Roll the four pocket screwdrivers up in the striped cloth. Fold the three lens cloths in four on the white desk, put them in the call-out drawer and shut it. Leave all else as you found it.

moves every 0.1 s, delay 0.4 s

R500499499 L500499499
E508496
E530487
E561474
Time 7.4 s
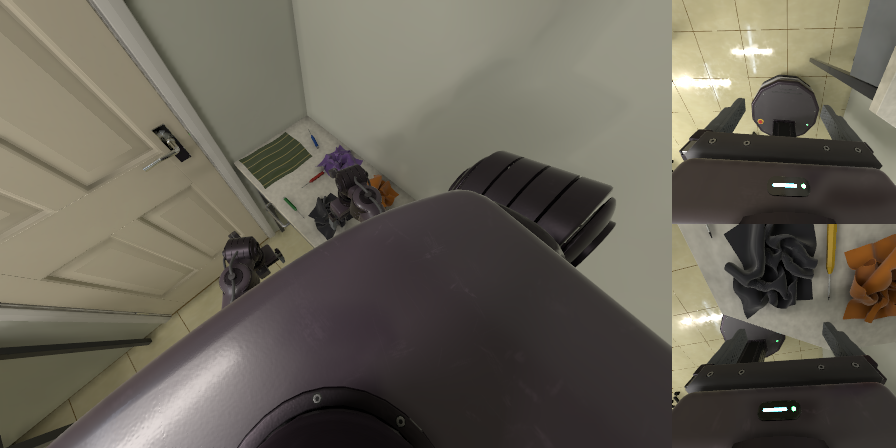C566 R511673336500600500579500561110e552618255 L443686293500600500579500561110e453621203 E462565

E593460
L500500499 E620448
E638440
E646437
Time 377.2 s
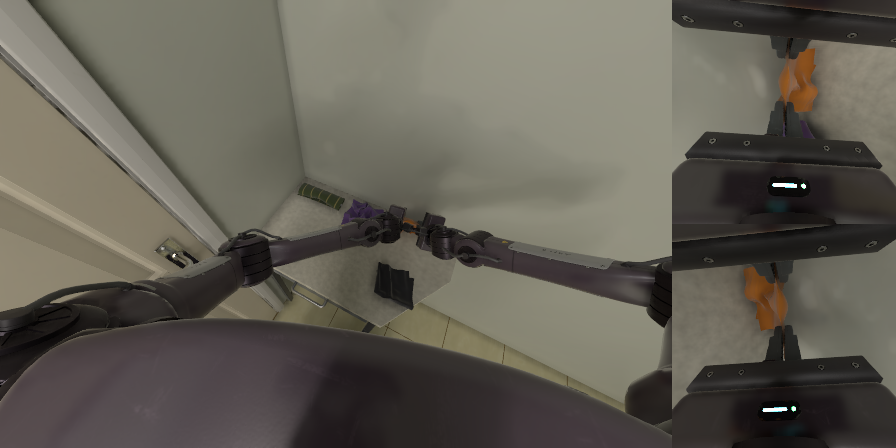C558 R575667357507569572522429567003e617570266 L557667362540569560477571433003e455604295 E509557

R493507483 L494507482
R493510484 L494511483
R494513483 L494512483
R494513483 L494512484499500500500
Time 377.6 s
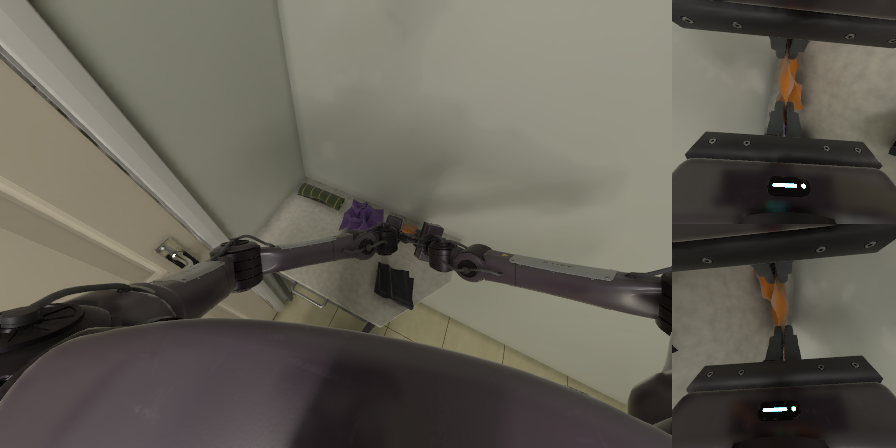C558 R572668349507569572522429567003e618571263 L554669354540569560478571433003e449606293 E509557

R495514485496500501500 L494515485496500501500
R496516486492500502500 L494516487492500503500
R496517488490500503500 L495517488490500503500
R496516489491500503500 L496516488491500503500
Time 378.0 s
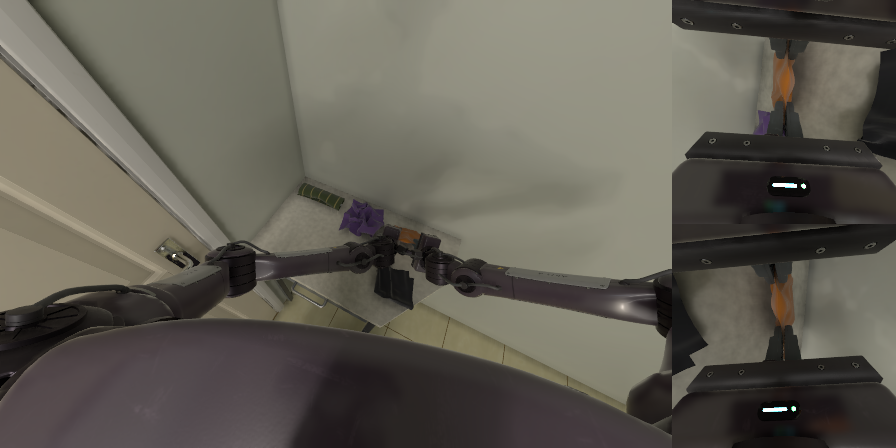C558 R570673341507570571522429567003e618572263 L552673347540569560478571433003e446608291 E509557

R497510492494500502500 L497509492495500502500
hold
hold
hold
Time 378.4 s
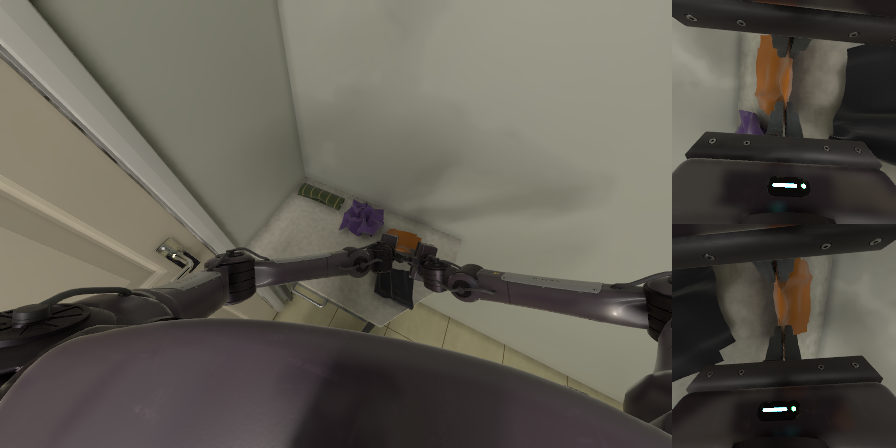C558 R568680336505576565523436574003e617574262 L550680341537576553476563426003e446610288 E509557

hold
R498498501 L498499500
hold
L498499500
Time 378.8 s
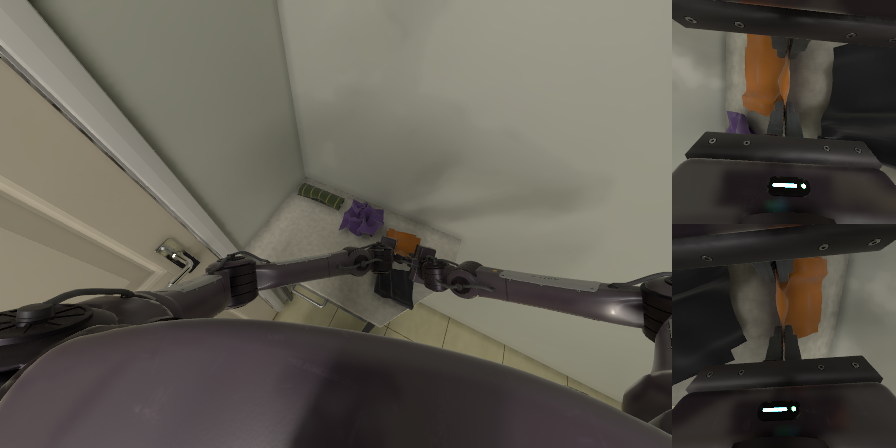C558 R567683334503580560525441577003e617575262 L549683339536579549475559423003e447611287 E509557

R499499500
hold
hold
R499498499500500500510 L499498499500500500510
R498498498500500500516 L499498498500500500515
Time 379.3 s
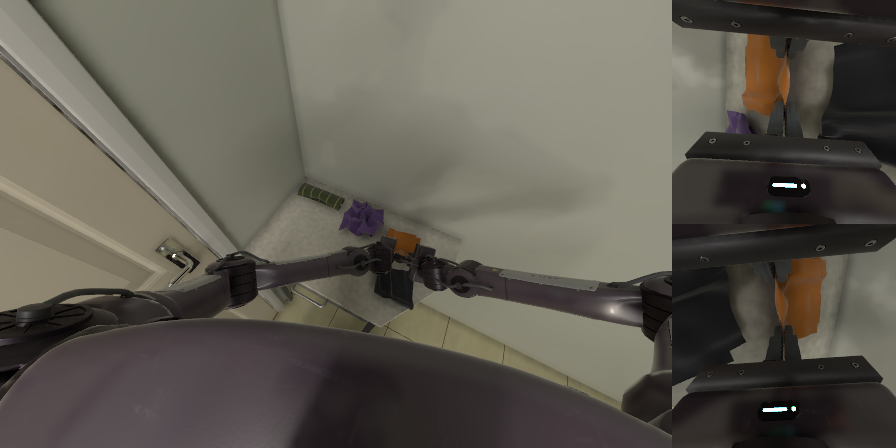C558 R567683334503580560525441577003e617575263 L549683340536579549474559423003e447611287 E509557

R498497498 L499498498
L499498498
R499498498 L498498498
R498499496 L498498496
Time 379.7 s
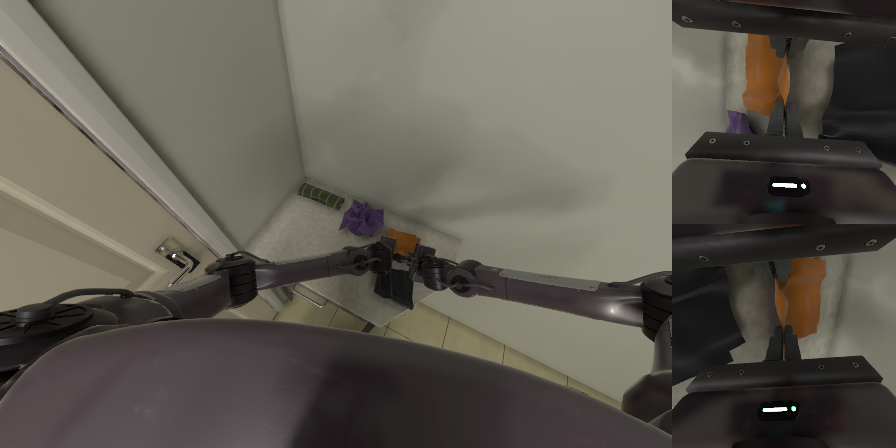C558 R567682334503580560525441577003e617575263 L549683340536579549475559423003e447611287 E509557

R497497491498500500500 L497497492498500500500
R496496487497500501500 L495496488496500501500
R495495486496500501500e503495499 L494495486496500502500
R494494486495500502511 L495494486495500502512
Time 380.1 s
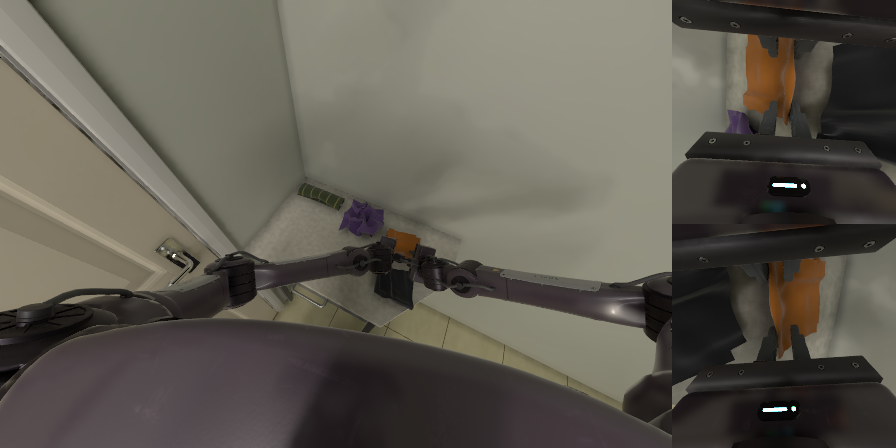C558 R567682334503580560525441577019e617575262 L549682339536580549474559423018e446611287 E509557

R496487491492500503500 L497488491492500502500
R498480496489500503523 L499479496489500503524
R499476499487500504500 L499475498487500504500
R499477498487500504500 L498478499488500504500
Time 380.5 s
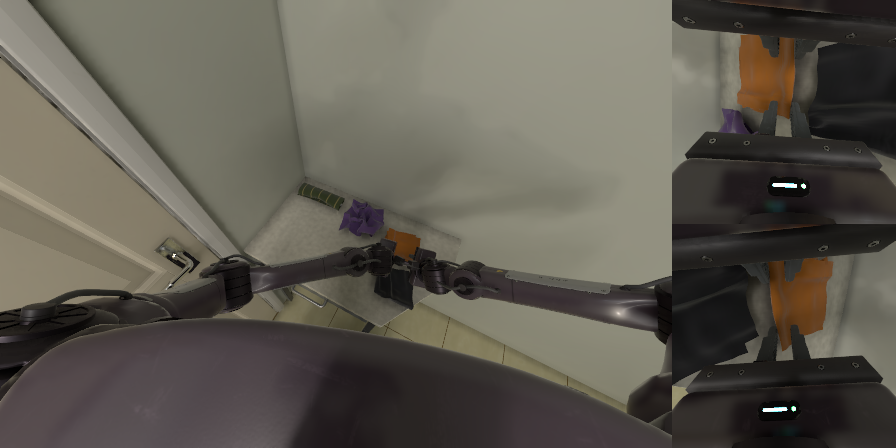C558 R565680329502583556525445580019e618573261 L547680334534583544473554420018e444612285 E509557

R499486498492500502500 L498487498493500503500
R499494499 L499495498
hold
L499499499500500500500
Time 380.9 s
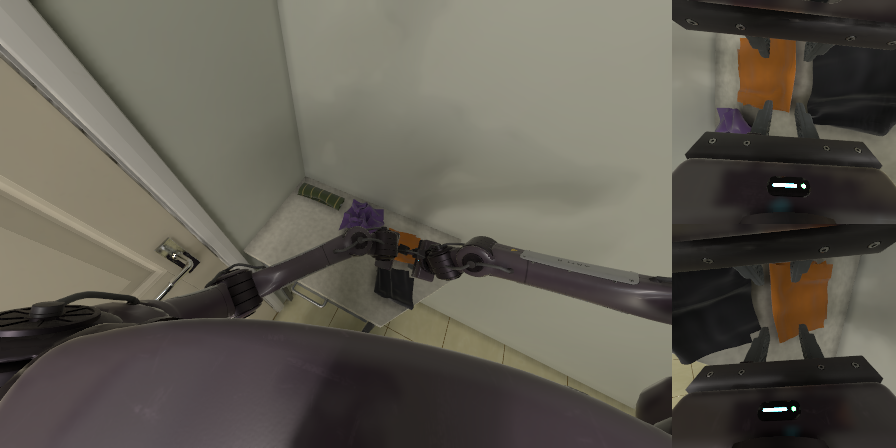C558 R564672327497591542528461587042e621569260 L547672332530591530471539412039e448614281 E509557

hold
hold
R488500511497502500500 L483500513498501502500e501496506
R477500522494504500500 L467500527496502505500
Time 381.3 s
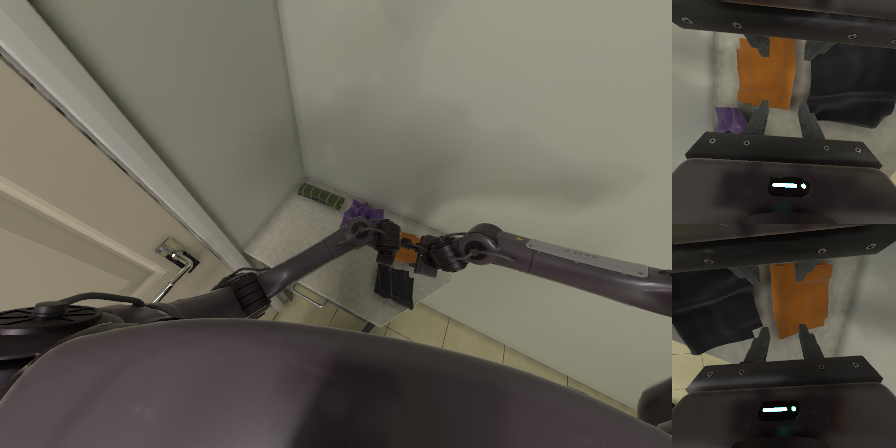C558 R564669327496593538529465589042e621567261 L547670332528592526470534411042e452615279 E509557

R472500528492504499500 L460501533495502506500
R473500527492503499500 L461502532495502506500
R474499525493504500500 L462500530495502506500
R475499523493504500500e463503533 L463499529495502507500
R474499524493504500500 L464499529495502507500
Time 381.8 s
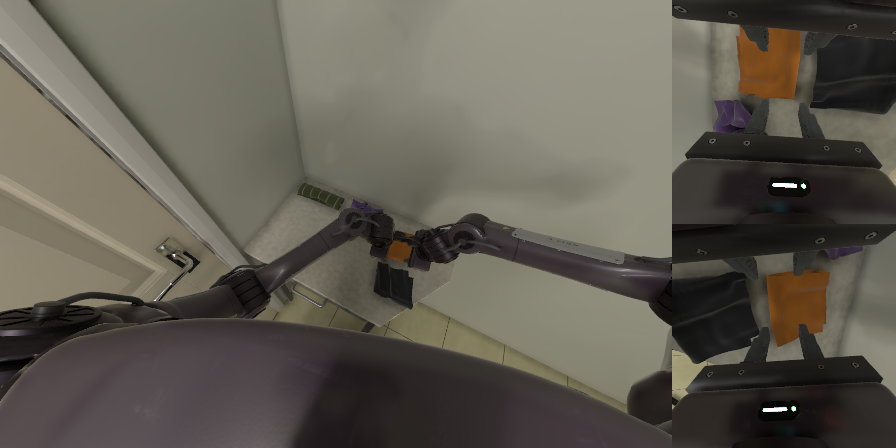C558 R559670332496594534531469590042e615569269 L539670338525594523468530410042e451614281 E509557

R474499526493504500500 L463500530496503506500
R473499526493504500500 L462500531496502506500
R474499523494503500500 L464500529496502506500
R484499513496502500500 L477499517497501504500
